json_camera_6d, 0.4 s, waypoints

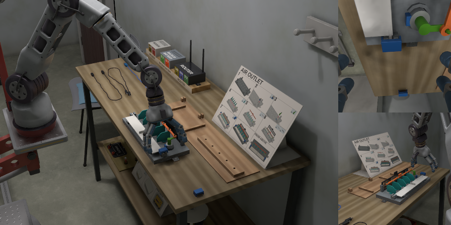R -13 112 1530, 19 95 23, 91 -27 33, 119, tips 18 -68 147, 18 68 147, -18 68 146, -18 -68 146. Base. Camera 980, -1 -85 -52
{"arm": {"position": [-0.013, 0.112, 1.530], "rotation": [-0.374, -0.148, 0.915, 0.907, -0.266, 0.327], "gripper": 0.119, "thumb": [0.018, -0.068, 0.147], "index": [0.018, 0.068, 0.147], "middle": [-0.018, 0.068, 0.146], "ring": [-0.018, -0.068, 0.146]}, "base": [0.000, 0.000, 0.000]}

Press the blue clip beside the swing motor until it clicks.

{"arm": {"position": [-0.015, 0.103, 1.528], "rotation": [-0.382, -0.182, 0.906, 0.907, -0.259, 0.331], "gripper": 0.107, "thumb": [0.018, -0.063, 0.147], "index": [0.018, 0.059, 0.147], "middle": [-0.018, 0.059, 0.147], "ring": [-0.018, -0.059, 0.147]}, "base": [0.000, 0.000, 0.000]}
